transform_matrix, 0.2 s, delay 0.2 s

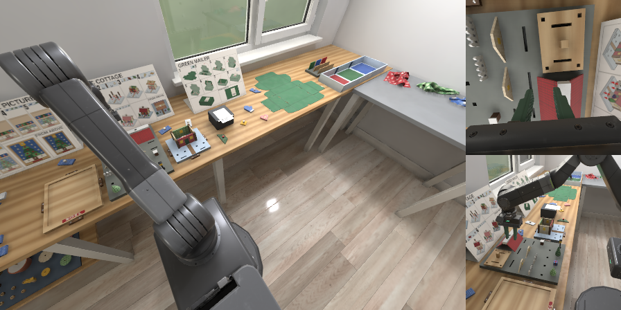R 688 113 112, 0 0 -100, 100 3 0, 32. Base. Camera -105 -40 706, 51 -33 -80, -54 -84 0
matrix: -0.025 1.000 -0.004 0.688 1.000 0.025 -0.004 0.113 -0.004 -0.004 -1.000 0.112; gripper: 0.032
base: 0.000 0.000 0.000

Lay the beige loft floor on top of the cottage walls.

matrix: -0.026 1.000 -0.001 0.729 1.000 0.026 0.000 0.184 0.000 -0.001 -1.000 0.087
